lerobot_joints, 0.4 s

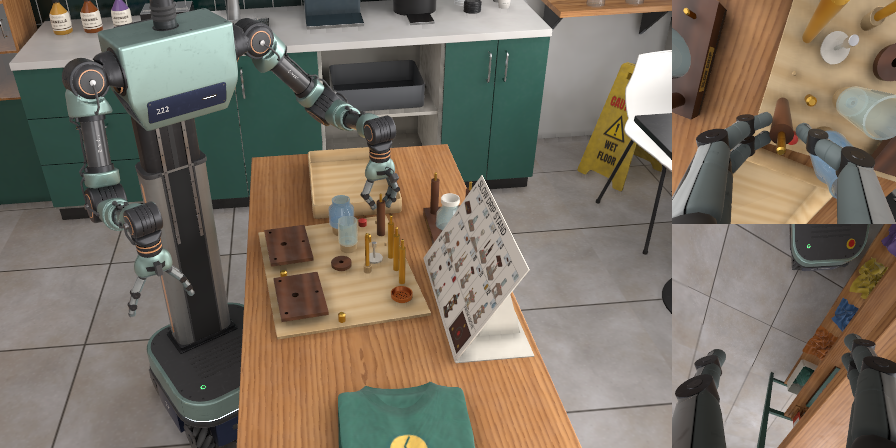R joints 10 8 104 8 -114 -88, 457 -274 116, 0 0 -100, 0 100 0, 126, tips 0 -75 146, 12 74 147, -12 74 147. L joints 3 39 102 40 -102 91, 430 418 121, 0 0 -100, -10 -99 0, 26, tips 0 22 145, 12 -21 147, -12 -21 146. Torso joints 809. Base. Camera 1867 -647 1230, -71 45 -55, 56 83 -4
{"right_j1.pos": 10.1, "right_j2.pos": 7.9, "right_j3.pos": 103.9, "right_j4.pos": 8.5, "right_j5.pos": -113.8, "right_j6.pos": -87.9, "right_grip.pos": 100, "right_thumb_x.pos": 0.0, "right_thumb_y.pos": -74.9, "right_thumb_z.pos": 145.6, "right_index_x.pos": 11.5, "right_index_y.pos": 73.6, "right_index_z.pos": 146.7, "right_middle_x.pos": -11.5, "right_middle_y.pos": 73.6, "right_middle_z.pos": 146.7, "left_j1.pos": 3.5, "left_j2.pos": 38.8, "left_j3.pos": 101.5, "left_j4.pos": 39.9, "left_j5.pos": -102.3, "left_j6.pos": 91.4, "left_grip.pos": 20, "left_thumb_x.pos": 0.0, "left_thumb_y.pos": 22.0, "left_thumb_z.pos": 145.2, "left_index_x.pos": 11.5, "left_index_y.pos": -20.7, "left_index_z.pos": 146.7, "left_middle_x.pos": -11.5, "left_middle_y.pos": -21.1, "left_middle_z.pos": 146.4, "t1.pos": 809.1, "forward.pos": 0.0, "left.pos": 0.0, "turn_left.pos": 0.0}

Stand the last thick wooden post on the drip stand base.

{"right_j1.pos": 10.1, "right_j2.pos": 7.8, "right_j3.pos": 103.9, "right_j4.pos": 8.5, "right_j5.pos": -113.8, "right_j6.pos": -87.9, "right_grip.pos": 100, "right_thumb_x.pos": 0.0, "right_thumb_y.pos": -74.9, "right_thumb_z.pos": 145.6, "right_index_x.pos": 11.5, "right_index_y.pos": 73.6, "right_index_z.pos": 146.8, "right_middle_x.pos": -11.5, "right_middle_y.pos": 73.6, "right_middle_z.pos": 146.8, "left_j1.pos": 3.3, "left_j2.pos": 38.7, "left_j3.pos": 101.2, "left_j4.pos": 39.5, "left_j5.pos": -101.7, "left_j6.pos": 91.1, "left_grip.pos": 1, "left_thumb_x.pos": 0.0, "left_thumb_y.pos": 3.7, "left_thumb_z.pos": 138.8, "left_index_x.pos": 11.5, "left_index_y.pos": -5.5, "left_index_z.pos": 141.8, "left_middle_x.pos": -11.5, "left_middle_y.pos": -6.4, "left_middle_z.pos": 142.4, "t1.pos": 809.1, "forward.pos": 0.0, "left.pos": 0.0, "turn_left.pos": 0.0}
